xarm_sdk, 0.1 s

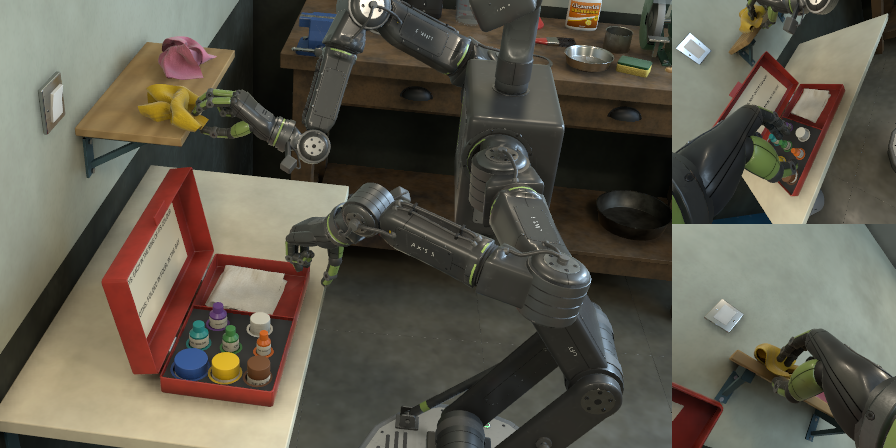R 603 10 1154, 95 -3 -30, 30 -1 95, 25, tips 15 28 124, 23 68 125, 6 68 125, -10 40 65, -21 39 59. L 339 337 1054, 8 -6 -100, -78 62 -10, 40, tips 15 -19 124, 24 -74 125, 6 -75 125, -10 -40 66, -22 -39 60. Base. Camera 210 1626 1965, 6 -84 -53, -99 -10 5
right.set_servo_cartesian([603.5, 9.8, 1154.4, 107.6, -0.2, 88.2])
right.set_gripper_position(224)
right.move_thumb(15.3, 28.0, 123.6)
right.move_index(23.4, 68.2, 124.9)
right.move_middle(6.3, 68.4, 124.6)
right.move_ring(-9.7, 40.2, 65.4)
right.move_little(-21.4, 39.3, 58.7)
left.set_servo_cartesian([339.2, 337.2, 1053.7, -174.5, 0.4, -128.5])
left.set_gripper_position(354)
left.move_thumb(15.2, -19.5, 124.2)
left.move_index(23.5, -74.2, 125.4)
left.move_middle(6.1, -74.5, 125.0)
left.move_ring(-9.8, -40.4, 66.5)
left.move_little(-21.6, -38.8, 59.9)
base.move(0.0, 0.0, 0.0)

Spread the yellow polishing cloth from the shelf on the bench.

right.set_servo_cartesian([602.3, 8.9, 1153.2, 107.6, -0.2, 88.1])
right.set_gripper_position(214)
right.move_thumb(15.4, 31.0, 123.6)
right.move_index(23.4, 67.2, 124.9)
right.move_middle(6.3, 67.4, 124.6)
right.move_ring(-9.7, 40.2, 64.4)
right.move_little(-20.4, 39.3, 58.7)
left.set_servo_cartesian([339.3, 337.0, 1053.5, -174.5, 0.4, -128.5])
left.move_thumb(15.3, -19.3, 124.2)
left.move_index(23.3, -73.6, 125.4)
left.move_middle(5.8, -73.8, 125.0)
left.move_ring(-9.8, -40.4, 66.6)
left.move_little(-21.4, -38.8, 60.0)
base.move(0.0, -0.1, 0.0)
